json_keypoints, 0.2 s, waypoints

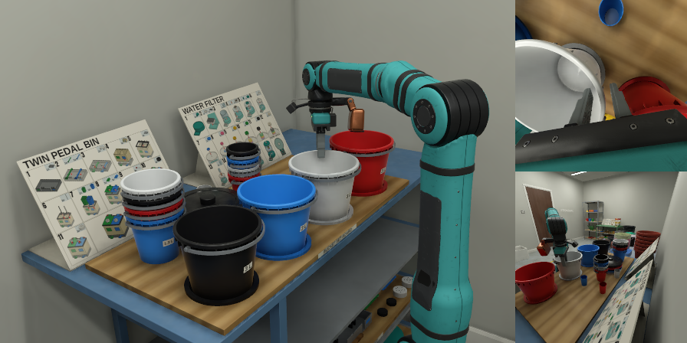R 527 -282 165, -7 10 -99, 57 -81 -13, 30. Camera -248 1043 722, 56 -74 -37, -80 -59 -4
{"arm": {"points": [536.2, -294.4, 283.6, 513.2, -261.6, 167.8, 541.7, -302.4, 161.4]}}

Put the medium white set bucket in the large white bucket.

{"arm": {"points": [538.8, -287.0, 313.3, 515.6, -254.2, 197.5, 544.3, -294.8, 191.1]}}
